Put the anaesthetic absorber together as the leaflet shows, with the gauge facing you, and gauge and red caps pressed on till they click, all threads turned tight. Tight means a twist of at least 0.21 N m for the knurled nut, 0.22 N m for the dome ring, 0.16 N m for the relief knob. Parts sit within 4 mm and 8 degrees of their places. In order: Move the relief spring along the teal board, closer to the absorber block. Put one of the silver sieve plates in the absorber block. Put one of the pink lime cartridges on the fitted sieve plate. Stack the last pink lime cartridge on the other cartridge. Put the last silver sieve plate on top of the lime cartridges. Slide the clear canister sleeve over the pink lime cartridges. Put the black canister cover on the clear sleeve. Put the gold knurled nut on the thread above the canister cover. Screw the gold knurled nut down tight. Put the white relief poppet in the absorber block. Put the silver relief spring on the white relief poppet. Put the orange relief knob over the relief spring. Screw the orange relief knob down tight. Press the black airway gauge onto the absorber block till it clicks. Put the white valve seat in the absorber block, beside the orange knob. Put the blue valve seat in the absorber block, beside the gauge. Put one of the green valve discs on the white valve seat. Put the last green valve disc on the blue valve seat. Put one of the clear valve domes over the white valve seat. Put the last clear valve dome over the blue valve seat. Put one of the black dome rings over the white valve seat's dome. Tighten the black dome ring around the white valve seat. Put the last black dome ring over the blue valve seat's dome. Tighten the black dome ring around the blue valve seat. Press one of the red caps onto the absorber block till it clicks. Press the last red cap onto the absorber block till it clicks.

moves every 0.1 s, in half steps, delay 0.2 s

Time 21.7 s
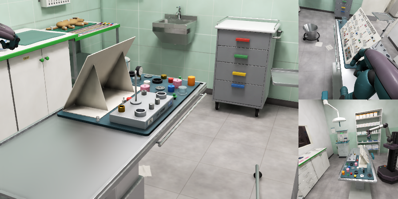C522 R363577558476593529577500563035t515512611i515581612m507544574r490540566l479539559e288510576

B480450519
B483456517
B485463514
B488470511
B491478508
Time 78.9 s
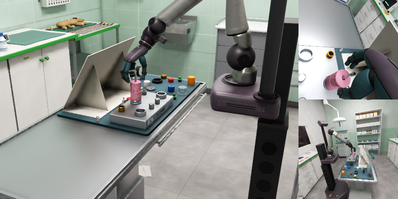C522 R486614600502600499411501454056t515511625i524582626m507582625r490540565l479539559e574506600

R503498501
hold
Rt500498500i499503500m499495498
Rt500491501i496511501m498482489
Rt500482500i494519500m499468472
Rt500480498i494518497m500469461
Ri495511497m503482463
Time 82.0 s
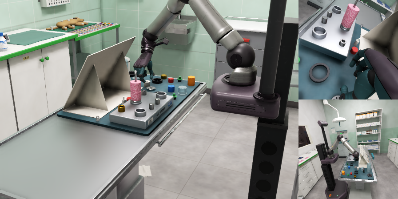C522 R501638661520597488450500413031t515515612i515578612m506543573r490540565l479539558e541533638

R515528548497488492500t500499500
hold
hold
hold
hold
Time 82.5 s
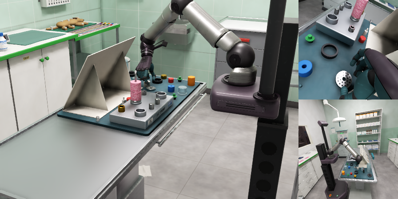C522 R504644671526596488458500409035t515512611i515582612m506543574r490540566l479539559e537543645

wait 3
R501498497
hold
hold
R501520497
R501542497501498502500
R501552497
R502546499501500502500
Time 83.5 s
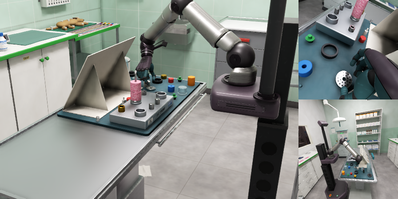C522 R503645670526596488458500409035t515512611i515582612m506543574r490540566l479539559e536544645

R502528499
hold
hold
hold
hold
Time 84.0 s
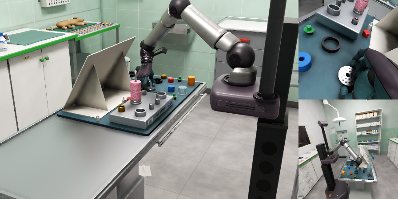C522 R503653670525596489459500409035t515512611i515582612m506543574r490540566l479539559e535547647

hold
R502498499
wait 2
Rt501505496i501495496
hold
Ri501496496
Rt500503499i500497499
Rt500505499i500495499
Ri500495500
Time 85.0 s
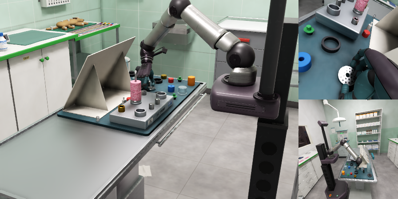C522 R503652670525596488459500409027t516518607i516576608m506543574r490540566l479539559e535547647

Rt500500499i500499500
Rt500502499i500497499m500500499r500500499
Rt500505499i501495498m500500497r500500497l501500497
hold
Rm500500497r500500497
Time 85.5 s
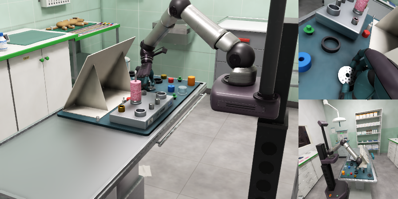C522 R503652670525596488459500409026t516519607i516574608m506544572r491540564l479539558e535547647

Rm500500497r500500497l500500498
Rm500500497l500500498
Rm500500497r500500497l500501498
hold
Rm500500497r500501497l500501498
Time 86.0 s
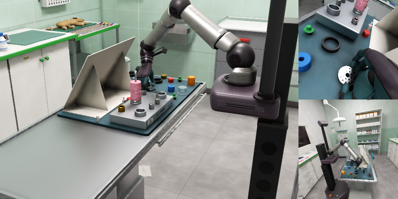C522 R503652670525596489459500409026t516519607i516574608m506544567r491540559l479540554e535547647

R502498499
R503486498m500500497r499501498l500501498
R504472495
R507452481500502500500
R512438463500504500500m500501499r500502499l500501499
R515426440500506500500e524428446
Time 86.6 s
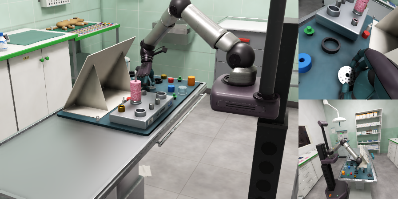C522 R504649669525596488458500409026t516519607i516574608m506544564r490541557l478541552e536544646

R514416419500506500500
R508410406500506500500
R500408399
R492410397
R485412397
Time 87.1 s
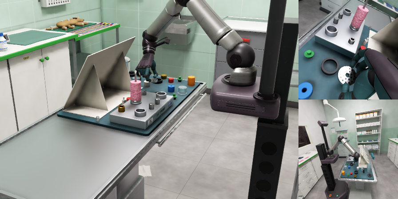C522 R505634656524596488455500411026t516519607i517574608m506545563r490543556l478542551e544528632

R478414397
R471418395e540454433
R467420392e535462436
R463424393
R459430391498498501500
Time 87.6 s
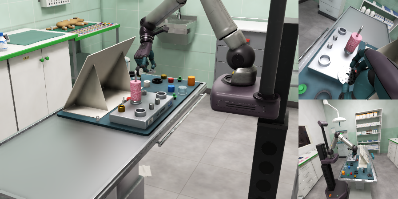C522 R501616634524596488455500411026t516519607i517574608m506545563r490543556l478542551e553516617

R454438391498496501500
R452448388498494501500
R453462392500494500500
R462488410500494500500
R476512434
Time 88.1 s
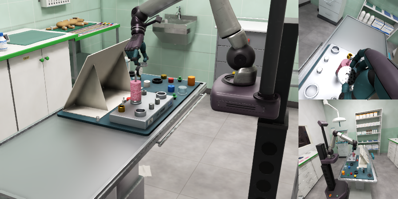C522 R491603611525596488457500410026t516519607i517574608m506545563r490543556l478542551e557512609

R488518464
R497512485
hold
hold
hold
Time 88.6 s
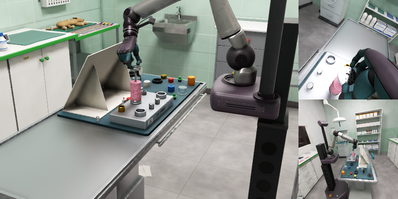C522 R486604600525596489459500409026t516519607i517574608m506545563r490543556l478542551e555513607

hold
hold
R504498502
R505498504
hold
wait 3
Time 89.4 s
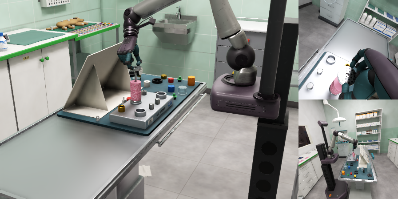C522 R487604600525596489459500409026t516519607i517574608m506545563r490543556l478542551e555513607

R501504502498500501500
R501510502
R501516502
R501516502
hold
R503504501
hold
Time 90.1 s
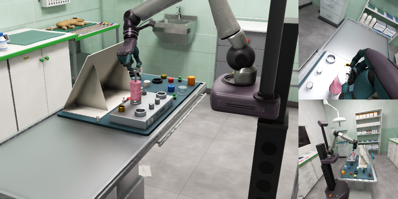C522 R486607600525596488459499409026t516519607i517574608m506545563r490543556l478542551e554514608

hold
hold
R503518501e488506496
R504538502e480512499
R503548501e477514501
R503544501e478514503
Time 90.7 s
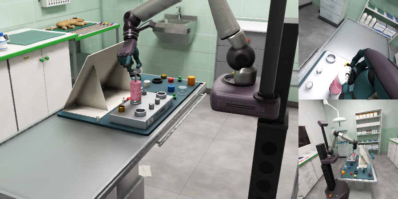C522 R486608600524596488459499409026t516519607i517574608m506545563r490543556l478542551e552515607

R501534502
R504528502
hold
R503508501499500503500
hold
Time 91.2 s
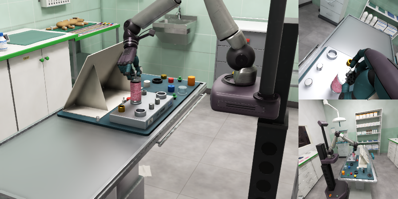C522 R486617600525596488459499409026t516519607i517574608m506545563r490543556l478542551e549517608

hold
R503498501500500500500
hold
Rt500503499i500497499
R503500501500498500500t500500499i500499500
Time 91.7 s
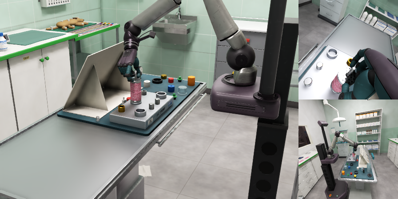C522 R486618600524596488459499409026t516519607i517574608m506545563r490543556l478542551e549517608

Rt499498501i500502500
Rt499495503i500504501
Rt499494504i499507504m500499503r500499502l500499501
Rm500500506r500497503l501498505
Rm500499507r500498506l500499503
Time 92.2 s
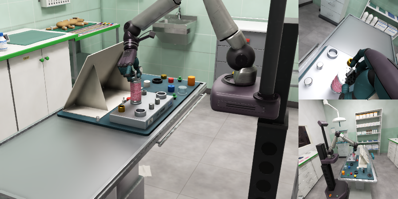C522 R486618600524596488460499409031t516515609i516577608m506545563r490543556l478542551e548517608

Rm500500506r500499504l501498505
R502496503m500500505l500499504
R502484503r500500502
R503474501m500500502r500500502l500500502
R503474501r500500502
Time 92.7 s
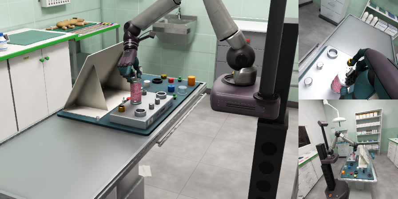C522 R486617600524596488460499409036t515512611i515581612m506544573r490540562l478539558e549517608

Rr500500502l501500501
Rr500500502
Rr500500502
hold
hold
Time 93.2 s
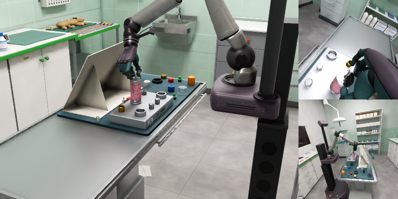C522 R486614600524596488460499409036t515512611i515581612m506544574r490540566l479539559e550516608

Rt500500501i500501502m500500501
Rt501496507i501506508m499501512
Rt502488512i503515512m498514535
Rt501481511i506518510m499537546
Rt498482505i507513505m501557536
Rt500488500m502546515
Rt499495499i503503499m502535504
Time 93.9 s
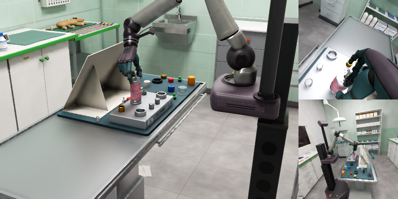C522 R486614600524596488460499409072t517496624i520601625m504565617r490540566l479539559e550516608

hold
Rm500504500
hold
Ri500501500
hold
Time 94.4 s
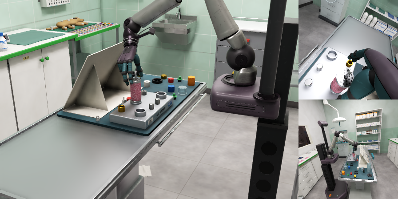C522 R486614600524596488460499409096t515488623i524606624m506606626r490540566l479539559e550516608

hold
R500470514501502502500t500510502i500492502m500494500
R498440530502504503500t500517501i500484501m500488499
R494412552502508506500t500515501m500489500
R491402570503512508500t500504500i500491500m500488500
R489404589503514508500t500502500i500497500m500495500
R489408599503514505500m500495500
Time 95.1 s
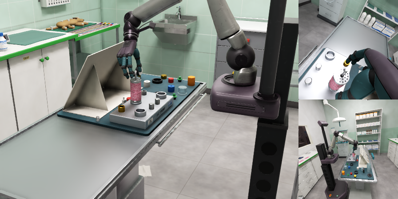C522 R485604606522597489457499410074t515504625i524590625m506595625r490540566l479539559e555513609

R487416607503514505500t500506500i500499500m500501500r500500499
R486424613503516505500t499500500i500501500m500499500r499500500
R485434618504516507500t499500500i499500500m500499500e484512530
R484442621504516507500t500499500i499500500
R484452624506514506500i500499500
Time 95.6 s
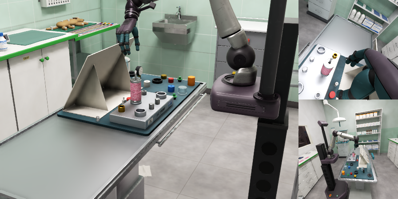C522 R481585629515598489446499416068t515506625i524589626m506589625r490540566l479539559e556513614

R481462628506514506500r501500500
R482474632506516506500
R483488634504516507500
R482502632504516507500
R481516630506514506500
